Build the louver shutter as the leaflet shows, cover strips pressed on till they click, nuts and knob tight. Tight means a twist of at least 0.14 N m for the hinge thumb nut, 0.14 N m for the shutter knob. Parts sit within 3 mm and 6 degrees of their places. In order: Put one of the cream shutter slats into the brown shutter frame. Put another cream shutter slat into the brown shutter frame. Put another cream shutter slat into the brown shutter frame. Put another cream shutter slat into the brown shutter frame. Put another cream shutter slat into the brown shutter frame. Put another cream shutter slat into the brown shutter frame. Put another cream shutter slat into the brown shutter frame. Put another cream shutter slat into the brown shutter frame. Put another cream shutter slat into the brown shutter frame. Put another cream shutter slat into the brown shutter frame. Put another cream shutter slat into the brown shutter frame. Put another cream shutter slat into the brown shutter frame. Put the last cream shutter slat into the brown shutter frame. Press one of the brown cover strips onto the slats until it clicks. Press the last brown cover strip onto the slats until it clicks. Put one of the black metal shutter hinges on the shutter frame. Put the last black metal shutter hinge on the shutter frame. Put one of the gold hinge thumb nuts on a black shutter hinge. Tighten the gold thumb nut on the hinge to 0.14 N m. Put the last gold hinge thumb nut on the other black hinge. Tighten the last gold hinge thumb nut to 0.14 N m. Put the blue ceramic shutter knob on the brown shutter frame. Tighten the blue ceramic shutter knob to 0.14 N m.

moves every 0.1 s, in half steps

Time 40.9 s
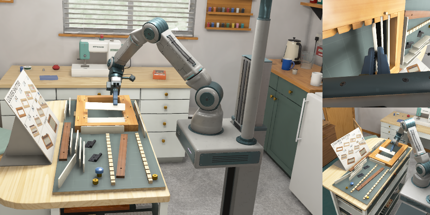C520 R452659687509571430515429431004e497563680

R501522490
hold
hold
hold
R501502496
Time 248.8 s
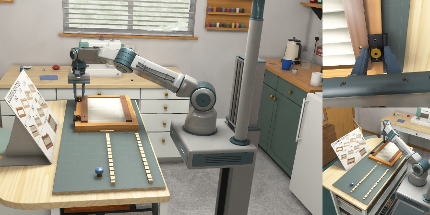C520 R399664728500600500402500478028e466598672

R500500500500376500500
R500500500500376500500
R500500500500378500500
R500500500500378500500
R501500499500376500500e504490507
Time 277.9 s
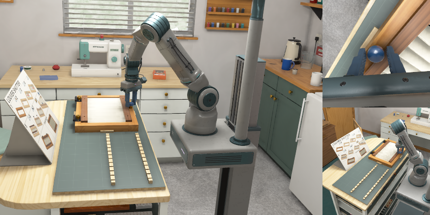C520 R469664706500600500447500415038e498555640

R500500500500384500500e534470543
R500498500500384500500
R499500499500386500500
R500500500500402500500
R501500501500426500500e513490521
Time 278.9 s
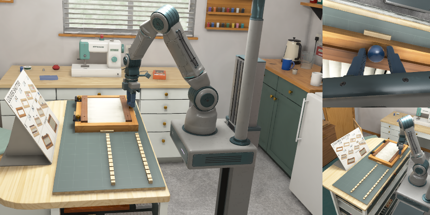C520 R469663707500600500548500412038e507547652

R500500500500554500500
R500500500500586500500
R500500500501606499500e472522460
R500500500501616499500
R500500500500618500500e463534452
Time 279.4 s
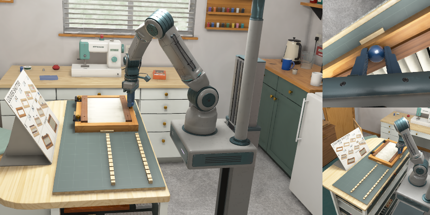C520 R469664707500600500466500406029e502551645

R500500500500618500500
R499500499500618500500
R499500499500618500500e463542455
R499500499500618500500
R499500499501616499500
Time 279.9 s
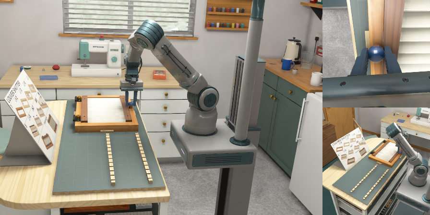C520 R469664707500600500402500482029e492562634

R499500499501618499500e463552460
R499500499500618500500
R499500499500618500500e465556467
R499500499500618500500
R499500499500618500500e469554474
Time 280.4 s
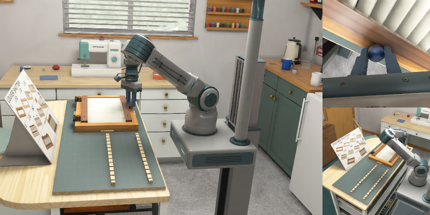C520 R469664706501600500436500576029e483575625

R499500499500618500500
R499500499500618500500e474552481
R499500499500618500500
R499500499500618500500e477552484
R499500499500618500500
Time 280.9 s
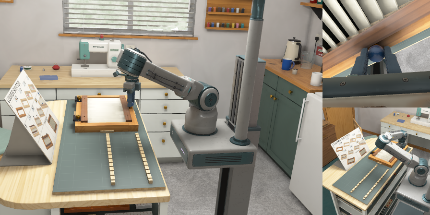C520 R470664706501600499534500594029e476588621

R499500499500618500500e481548488
R499500499500618500500
R499500499500614500500e484546493
R499500499500598500500
R499500499500574500500
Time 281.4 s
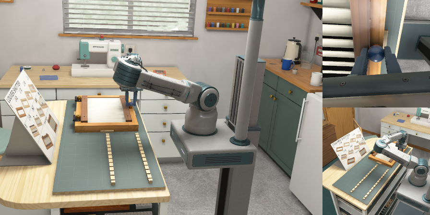C520 R470664706500600500596500527029e472599619

R499500499500542500500
hold
hold
hold
R500500500500500500500
hold
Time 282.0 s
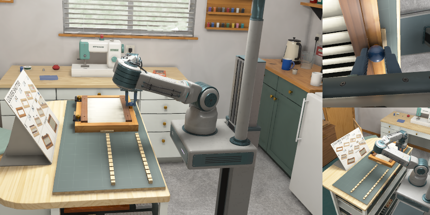C520 R470664706500600500599500514029e472601619

hold
hold
R500500500500500500500
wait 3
R499500499499472499509
R499500499499442499500e506480503
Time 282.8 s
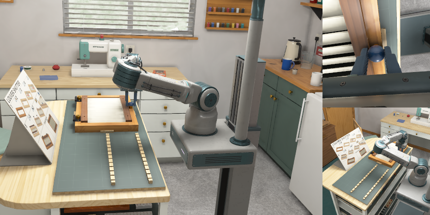C520 R470664706501600500598499520030e472600619

R499500499500412500500
R501500501500394500500e514458505
R503500500500384500500
R501500501500382500500e517454511
R500500500500382500500
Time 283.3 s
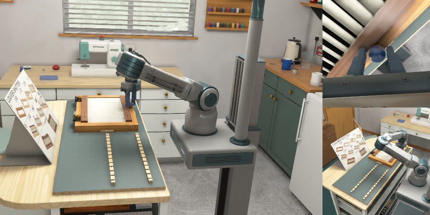C520 R469664706500600500544500590038e476590620

R500500500500382500500e520454513
R500500500500382500500
R501500501500382500500e523452519
R501498501500382500500
R500500500500382500500
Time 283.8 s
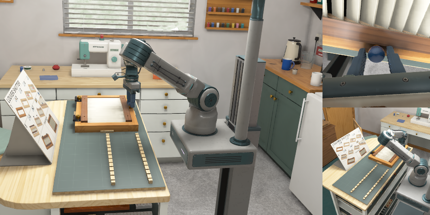C520 R469664706500600500444500583038e482577624

R500500500500384500500e529450524
R500500500500384500500
R500500500500382500500e531454529
R500498500500382500500
R500500500500382500500
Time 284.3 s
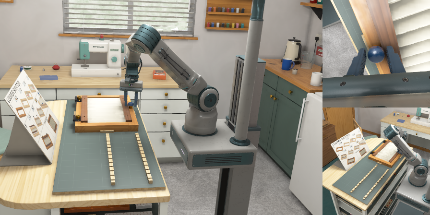C520 R469664706500600500400500494038e490564632

R500500500500382500500e534454540
R501500501500382500500
R500498500501382499500
R500498500500382500500e535466541
R500500500500384500500
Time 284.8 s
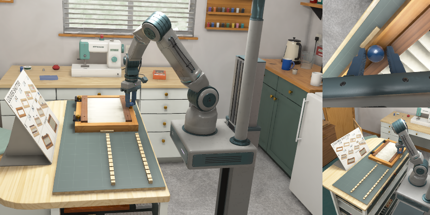C520 R469664706500600500456500410038e500553642

R501500501500384500500
R500500500500386500500e531474540
R500500500500404500500
R500500500500426500500
R500500500500458500500
